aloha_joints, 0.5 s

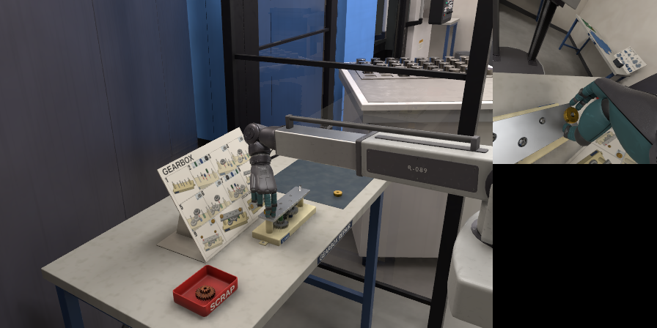R joints 9 85 251 25 -113 -136, 685 -37 103, 0 0 -100, -66 75 0, 37, tips 15 22 122, 24 74 123, 6 74 123, -8 31 78, -18 32 70. Torso joints 711. Base. Camera 22 999 778, 53 -75 -39, -82 -57 -3
[0.153, 1.478, 0.251, 0.433, -1.965, -2.380, 0.40, 0.015, 0.022, 0.122, 0.024, 0.074, 0.123, 0.006, 0.074, 0.123, -0.008, 0.031, 0.078, -0.018, 0.032, 0.070, 0.711, 0.000, 0.000, 0.000]

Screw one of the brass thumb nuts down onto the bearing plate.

[0.156, 1.478, 0.250, 0.442, -1.956, -2.358, 0.25, 0.015, 0.028, 0.122, 0.024, 0.067, 0.123, 0.006, 0.065, 0.123, -0.008, 0.031, 0.077, -0.017, 0.032, 0.070, 0.711, 0.000, 0.000, 0.000]
